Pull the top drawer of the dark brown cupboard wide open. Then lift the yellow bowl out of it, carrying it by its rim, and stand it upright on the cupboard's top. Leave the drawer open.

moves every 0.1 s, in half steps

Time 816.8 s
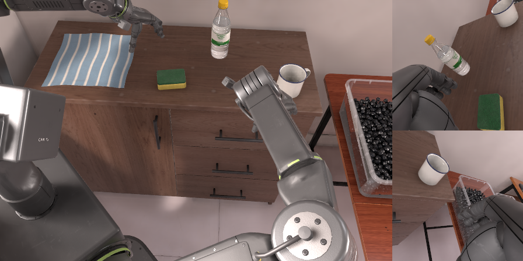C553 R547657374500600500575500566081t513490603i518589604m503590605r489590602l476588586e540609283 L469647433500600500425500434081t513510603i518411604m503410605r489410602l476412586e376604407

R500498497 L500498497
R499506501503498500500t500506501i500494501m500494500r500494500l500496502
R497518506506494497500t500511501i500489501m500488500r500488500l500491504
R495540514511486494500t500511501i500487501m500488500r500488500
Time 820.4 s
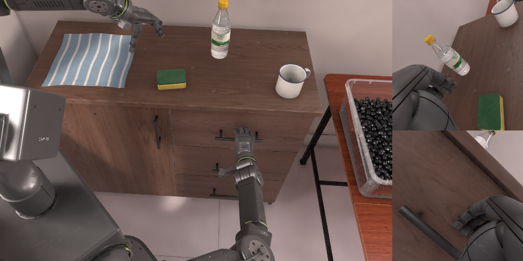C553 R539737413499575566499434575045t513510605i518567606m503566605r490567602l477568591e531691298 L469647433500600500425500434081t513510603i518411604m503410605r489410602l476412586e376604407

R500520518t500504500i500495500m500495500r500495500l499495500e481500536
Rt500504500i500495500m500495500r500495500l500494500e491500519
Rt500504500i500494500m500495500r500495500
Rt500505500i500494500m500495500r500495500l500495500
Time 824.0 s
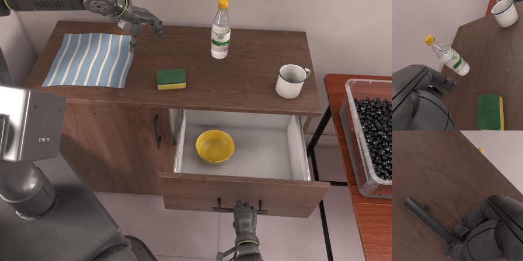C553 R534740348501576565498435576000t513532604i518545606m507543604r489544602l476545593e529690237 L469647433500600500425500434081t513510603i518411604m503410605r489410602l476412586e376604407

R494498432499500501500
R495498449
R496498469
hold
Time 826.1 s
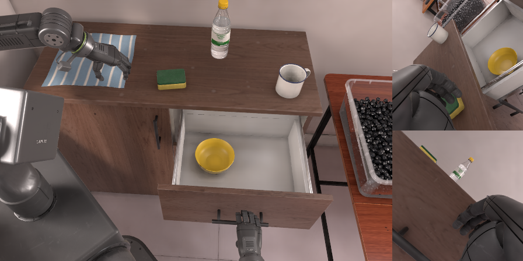C553 R534724332500577564499436577048t513509605i518570606m504570606r489570602l477571592e527672221 L445664415497599513401499488052t513493605i518429605m503428605r490427602l477427592e350629400

R500466492 L553550465507546504500
R500482494 L571550467507546504500
L586550470507544504500e622660592
L595550473507542504500e637636572
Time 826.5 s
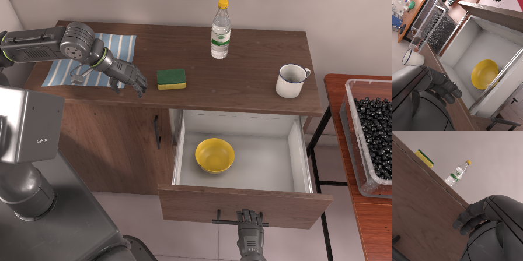C553 R534720331500577564499436577048t513509605i518570606m503570606r489570602l477572592e528668219 L457674409499599517401496516052t513493605i518429605m503428605r490427602l477427592e364650414

L600548470510544504500e633586553
L602548468510546504500e621546539
L602548468510546504500e612518531
L600550470509544502500e609504523
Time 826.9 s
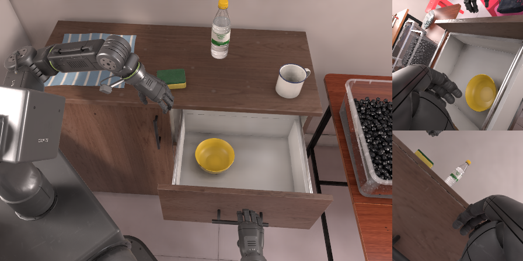C553 R534720331500577564499436577048t513509605i518570606m503570606r489570602l477572592e528668219 L476683404501597522410491543052t513493605i518429605m503428605r490427602l477427592e387662423

L599552471509544502500e603494518
L601556472509544502500e604494510
L599564474509544502500e608508500
L599572474509542502500e606524490
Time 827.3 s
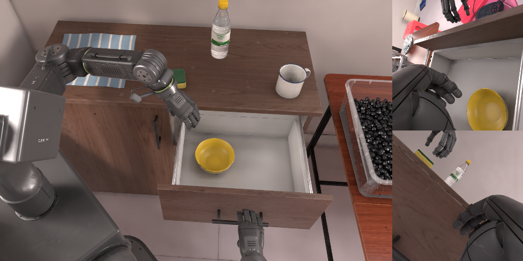C553 R534720331500577564499436577048t513509605i518570606m503570606r489570602l477572592e528669219 L494693399505596527426486566052t513493605i518429605m503428605r490427602l477427592e407662425

L596580474507540501500
L592586476507536501500
L588592477507532501500
L583596480506530500500
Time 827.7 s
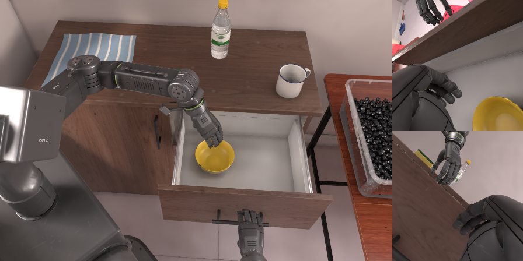C553 R534720331500577564499436577048t513509605i518570606m503570606r489570602l477572592e528668219 L512709395509595529444481581052t513493605i518429605m503428605r490427602l477427592e426668420

L577598481506528500500
L570596482506524500500
L556582486506520500500
L541562491503514500500
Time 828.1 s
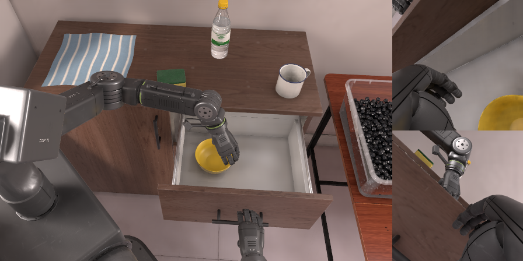C553 R534720330500577564499436577048t513509605i518570606m503570606r489570602l477572592e528668219 L525726391513595530458478588052t513493605i518429605m503428605r490427602l477427592e440675412

L522538496501508499500
L510518501
hold
hold
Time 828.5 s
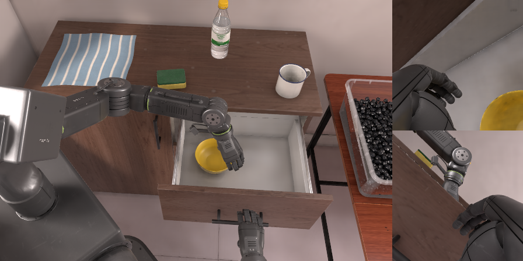C553 R534720330500577564499436577048t513509605i518570606m503570606r489570602l477572592e528668219 L529731390514594530462477590052t513493605i518429605m503428605r490427602l477427592e443677409

hold
L497498500
hold
R494498500
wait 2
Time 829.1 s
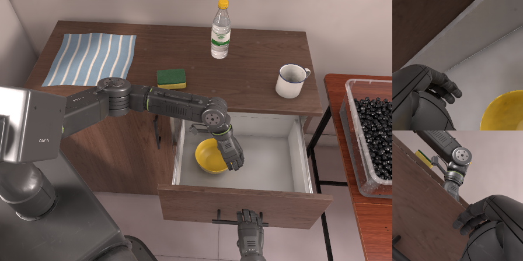C553 R533720331500577564499436577048t513509605i518570606m503570606r489570602l477572592e527669219 L529731390514594530461477589052t513493605i518429605m503428605r490427602l477427592e443677409

hold
L496516496t500499500i500501500m500501500r500501500
L493534493t500496500i500505500m500505500r500505500l500504500
L492552490
L491560492t500496500i500505500m500505500r500505500
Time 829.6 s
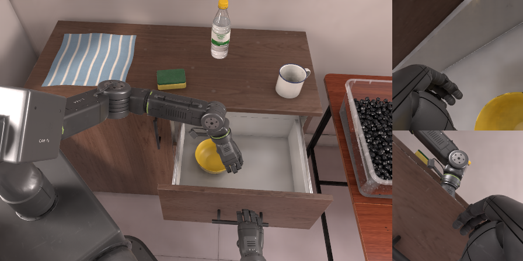C553 R533720331500577564499436577048t513509605i518570606m503570606r489570602l477572592e527669219 L528736390514594530461477589045t513490605i518432605m503432605r490431602l477430592e443680408

L494560497t500496500i500505500m500505500r500505500l499503500
L497556503t500496500i500505500m500505500r500505500l499504500e506518484
L500546508t500496500i500505500m500505500r500505500e509512487
L503538508t500496500i500506500m500505500r500505500l500504500
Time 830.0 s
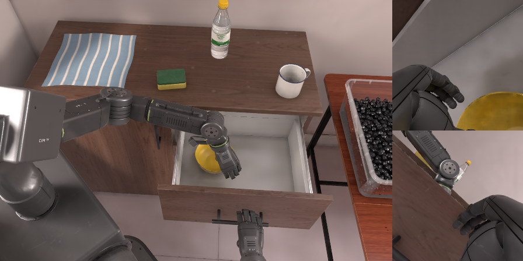C553 R534720331500577564499436577048t513509605i518570606m503570606r489570602l477572592e527669219 L528746390514594530461477589035t513486605i518438605m503438605r490437602l476434592e443683405

L502522507t500496500i500506500m500505500r500505500l500504500
Lt500496500i500506500m500505500r500505500l500504500
L497500500t500495500i500506500m500505500r500505500l500504500
Lt500495500i500506500m500505500r500505500l500505500
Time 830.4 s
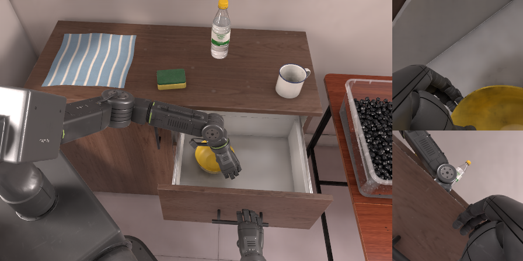C553 R533720331500577564499436577048t513509605i518570606m503570606r489570602l477572592e527669219 L528749391514594530461477589024t513481605i518445606m504444605r490443602l476439592e444684404

Lt500495500i500506500m500505500r500505500l500505500
Lt500495500i500506500m500505500r500505500l500505500
Lt500495500i500506500m500505500r500505500l501506500
Lt500495500i500506500m500505500r500505500l501506500
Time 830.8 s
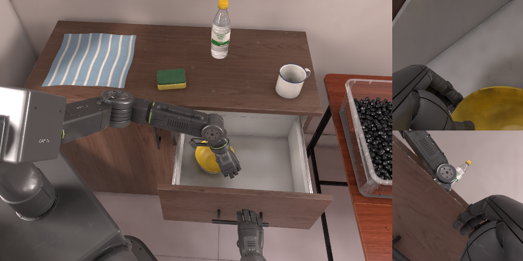C553 R534720331500577564499436577048t513509605i518570606m503570606r489570602l477572592e527669219 L528749390514594530461477589012t513476605i518452606m504450605r490449602l476445592e444684404

Lt499495500i500506500m500505500r500505500l500506500
Lt499495500m500506500r500505500l500506500
Lt500494500m500506500r500505500l500506500
Lt500498499i500503499m500501499r500506500l500507500
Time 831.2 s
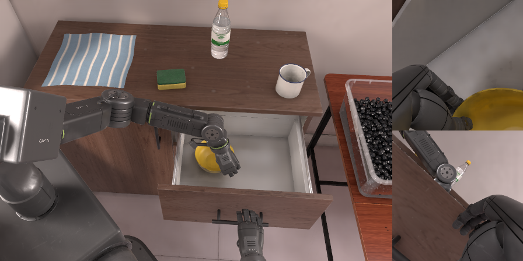C553 R533720331500577564499436577048t513509605i518570606m503570606r489570602l477572592e527669219 L528749390514594530461477589002t512471605i518457606m504456606r490455602l477452592e444684404

Lt502482493i499511496m500503498r500507500l500508500
Lt504468482i498519490m500506495
Lt507460473i497524486m501510494
Lr502508496
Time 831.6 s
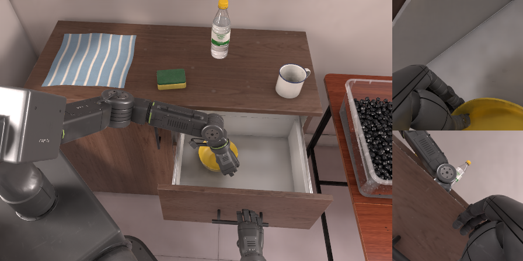C553 R534720331500577564499436577048t513509605i518570606m503570606r489570602l477572592e527669219 L528749390514594530461477589000t512467603i518458605m502458604r489459603l476460592e444684404

Lt507463475i497526485r502509495
Lr502508496
Li496528483r501505497
L497498500
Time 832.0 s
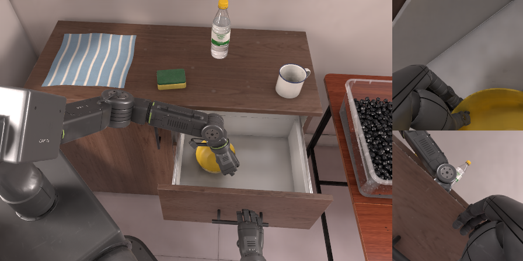C553 R533720331500577564499436577048t513509605i518570606m503570606r489570602l477572592e527669219 L528749390514594530461477589000t513466603i518457606m502459603r490463602l477460592e444684404

hold
hold
L497482492497500500500
L496466483
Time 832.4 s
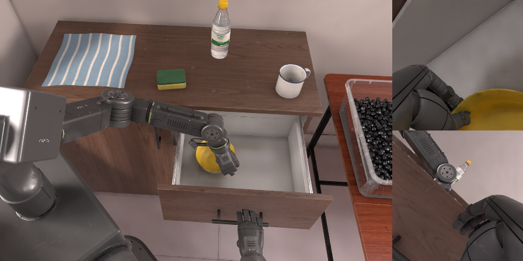C553 R534720331500577564499436577048t513509605i518570606m503570606r489570602l477572592e527669219 L528749390514594530461478590000t513467603i518457606m502459603r489463601l477460592e444684405

L495446476497500500500
L496432472496498502500
L496416472496496502500t505464476
L497404476494494500500
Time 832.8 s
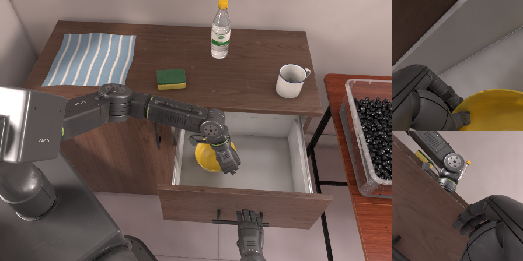C553 R533720331500577564499436577048t513509605i518570606m503570606r489570602l477572592e527669219 L528737385513595528461479590000t513467603i518457606m502460603r489463601l477460592e443681407

L498390482497492500500
L498378487497488500500e503446524
L498370490497486500500e508436524
L497368492497486500500e507420525
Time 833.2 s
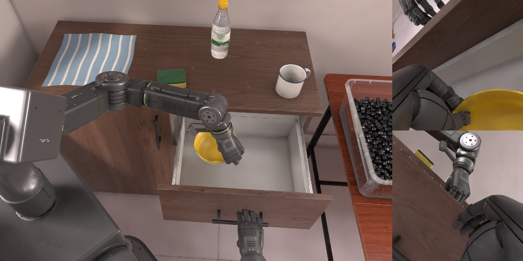C553 R534720331500577564499436577048t513509605i518570606m503570606r489570602l477572592e527669219 L528716383512596527454481587000t513467603i518457606m502460603r489463601l477460592e443672412

L498368490496488502500e510406522
L498370493497488503500e512398516
L499370504497486503500e508394512
L501376520497484500500t504464476m502509495r501503498e501396511
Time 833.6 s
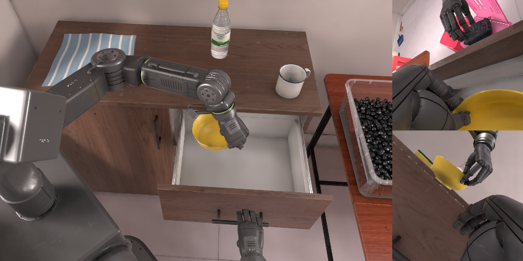C553 R534720331500577564499436577048t513509605i518570606m503570606r489570602l477572592e527669219 L528693381509596526448482583000t513467603i518457606m502460603r489463601l477460592e445654415

L504400555497484500500e490414508
L509428589499486499500e489442506
L510460614500488500500i496528482m500507495e487464505
L513482625500488500500e497476500
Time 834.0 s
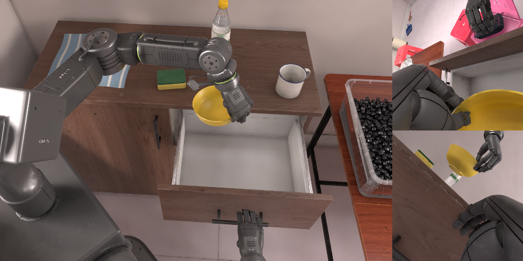C553 R533720331500577564499436577048t513509605i518570606m503570606r489570602l477572592e527669219 L529678395507596526440483579000t513467603i518458606m506459604r489463601l477460592e442642417

L513496628500488500500
L513500628501488499500i496528483m497506497
L512506627503490500500
L510516625503492500500m498507496r502504499
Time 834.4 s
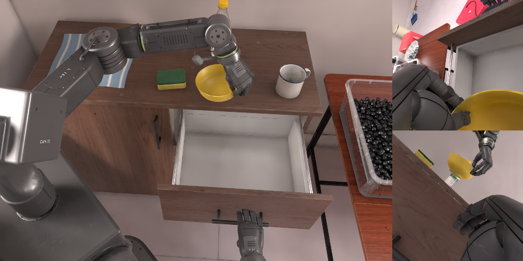C553 R534720331500577564499436577048t513509605i518570606m503570606r489570602l477572592e527669219 L532678418505597526435484574000t513466603i518457606m504459604r489463601l477460592e444641416

L510534611503494500500i496529482m501509495
L509550594
L505552566
L501542541503498500500
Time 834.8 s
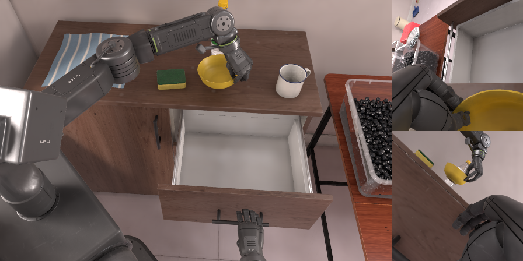C553 R534720331500577564499436577048t513509605i518570606m503570606r489570602l477572592e527669219 L534686436504597526433484572000t513467603i518458606m502460603r490463602l477460592e453645410

L500524518
hold
hold
hold
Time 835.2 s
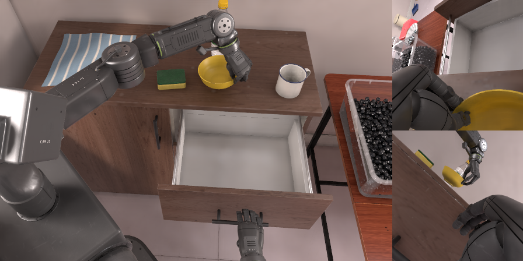C553 R533720331500577564499436577048t513509605i518570606m503570606r489570602l477572592e527669219 L534689439504596527433483572000t513467603i518458606m502460603r490463602l477460592e456646408

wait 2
L496500499
L496504499t503464477m502509494
L497508500
L497510500
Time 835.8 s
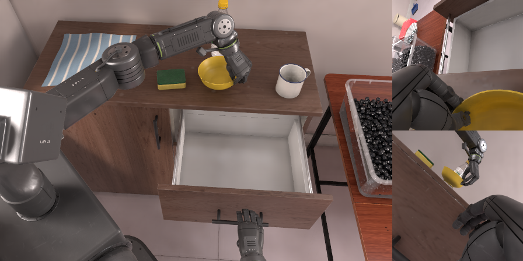C553 R533720331500577564499436577048t513509605i518570606m503570606r489570602l477572592e527669219 L534690439504596527433483572000t513467603i518458606m505459604r490463602l477460592e456646408

L499512499m500507496
L497512497
L497512497
L496512499m498506497
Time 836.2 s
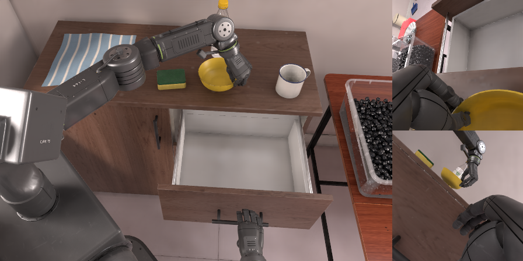C553 R534720331500577564499436577048t513509605i518570606m503570606r489570602l477572592e527669219 L535692439504596527433483572000t513467603i518458606m506459604r490463602l477460592e456647407

L496512499
L496512499m499507496r501505497
L496514499m501509494
L496496499
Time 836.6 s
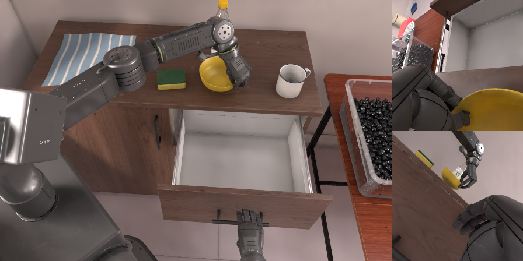C553 R533720330500577564499436577048t513509605i518570606m503570606r489570602l477572592e527669219 L535694438504596527433483572000t513467603i518458605m504459604r490461603l477460592e456649407

hold
Lt504464477m500508495r501506496
hold
L496498499
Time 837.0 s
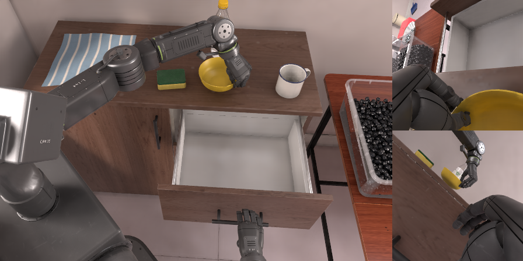C553 R534720331500577564499436577048t513509605i518570606m503570606r489570602l477572592e527669219 L535693439504596527433483572000t513467603i518458605m507459604r490462602l477460592e456648407

Lm497506496r501505497
Lt501478490i498517492m498504498r501503499
L496498499t500498500i500502500m500501500r500501500
Lt500501500i500499500m503499500r500499500l500499500
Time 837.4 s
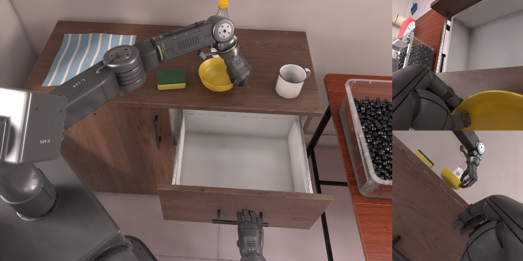C553 R534720331500577564499436577048t513509605i518570606m503570606r489570602l477572592e527669219 L534693439504596527433483572000t513469604i518457606m505458604r490462602l477460592e456648407

L496496499t500501499i500499500r500498499l500498500
L496488499t500501499i500497500m502498499r500497500l500497500
L496470496500500497500t500501499i500494501m501497500r500497500l500497500
L495450490t500506500i500490499m500491501r500491500l500487500
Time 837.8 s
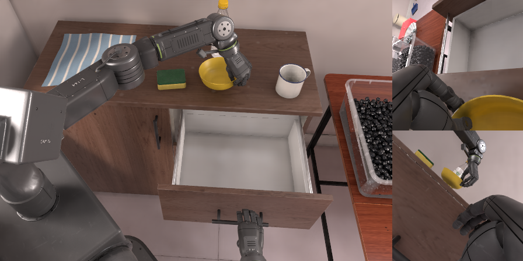C553 R534720331500577564499436577048t513509605i518570606m503570606r489570602l477572592e527669219 L534691439504596527433483572002t513471604i518457606m507456604r490459602l477458592e455647408

L499432483501498496500t500513500i501480498m499486501r500482500l499482500
L505422467503498494500t500517501i500482500m498483501r500478501l499481500
L517422443503498494500t500514501i500481500m499486501l500484500
L527424422504498493500i499490500m498488500r500489500l500489500
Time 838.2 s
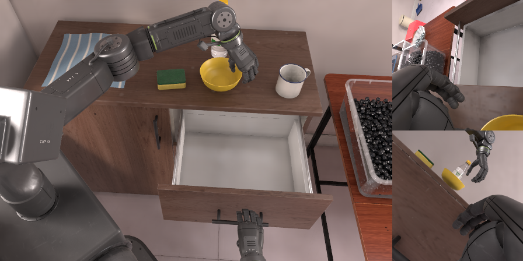C553 R533720331500577564499436577048t513509605i518570606m503570606r489570602l477572592e527669219 L537677431507596529431484571039t513488605i518435606m506437605r490437603l476435592e452642411

L532428411504498493500t500503500m498493500r500493499l501492499e500464494
L530438416503498494500m498496500l501496499
L522452434501498496500
L515470457
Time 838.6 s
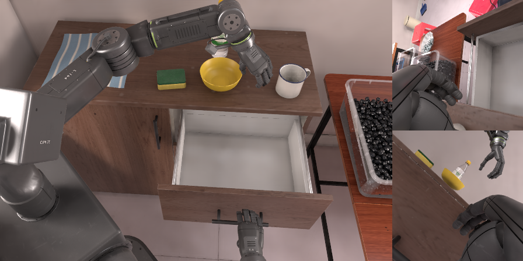C553 R534720330500577564499436577048t513509605i518570606m503570606r489570602l477572592e527669219 L542666418510595531430485569045t513489604i517432605m504432605r489431602l477430592e452636409

L506484478
hold
hold
hold
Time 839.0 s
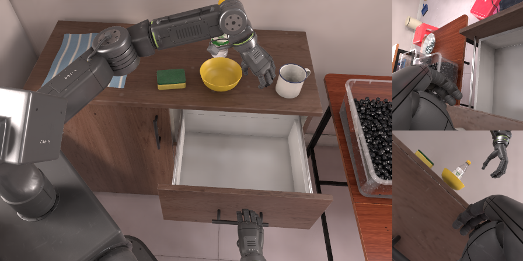C553 R534720331500577564499436577048t513509605i518570606m503570606r489570602l477572592e527669219 L543665416510595531430485569045t513489604i517432605m504432605r489431602l477430591e453635409

hold
hold
hold
hold
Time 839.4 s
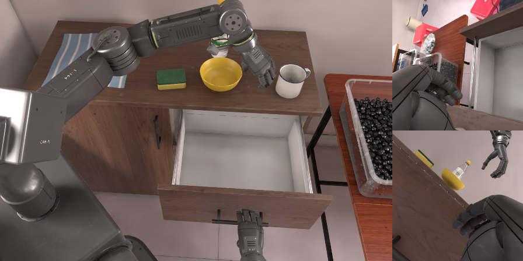C553 R534720331500577564499436577048t513509605i518570606m503570606r489570602l477572592e527669219 L543665416510595531430485569045t513489604i517432605m504432605r489431602l477430591e453635409

hold
hold
hold
hold
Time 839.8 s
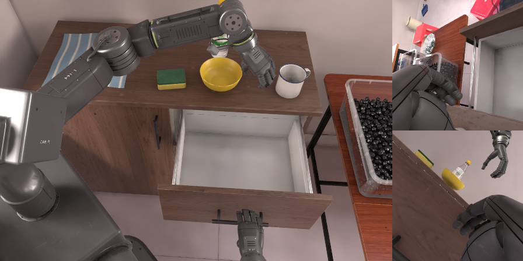C553 R534720331500577564499436577048t513509605i518570606m503570606r489570602l477572592e527669219 L543665416510595531430485569045t513489604i517432605m504432605r489431602l477430591e453635409

done
